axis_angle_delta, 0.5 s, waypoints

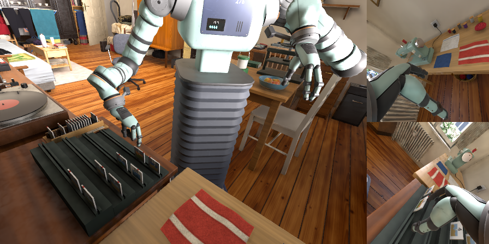R 309 -336 839, -1 0 -100, 73 68 -1, 40, tips 13 3 105, 13 74 105, 5 36 62. L 389 113 1059, 0 0 -100, -100 0 0, 81, tips 13 10 103, 18 -89 104, 3 -90 105. Base. Camera 807 -256 1217, -84 15 -52, 13 99 7

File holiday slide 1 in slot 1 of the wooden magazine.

right position: 2.9 2.6 -0.5; rotation: 0.27 -0.95 -0.17 0.3; gripper: 4.0; thumb: 0.0 0.0 0.0; index: 0.0 0.0 0.0; middle: 0.0 0.0 0.0
left position: 0.0 0.0 0.0; rotation: -0.59 -0.78 0.22 0.1
base: 0.0 0.0 0.0
